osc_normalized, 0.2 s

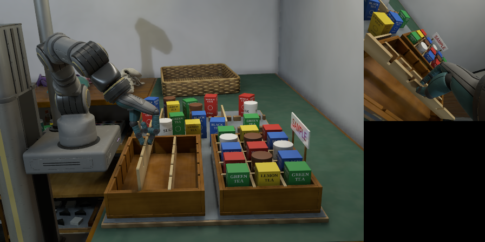R 370 -458 115, 2 -8 -100, 100 -6 2, 0, tips 13 29 104, 14 46 106, 5 37 60. Base. Camera 480 -1247 415, -3 95 -31, 100 2 -4

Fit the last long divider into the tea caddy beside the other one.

[-0.002, 0.000, -0.016, 0.000, 0.000, 0.000, 0.99, 0.000, 0.000, 0.000, 0.000, 0.000, 0.000, 0.000, 0.000, 0.000, 0.000, 0.000, 0.000]
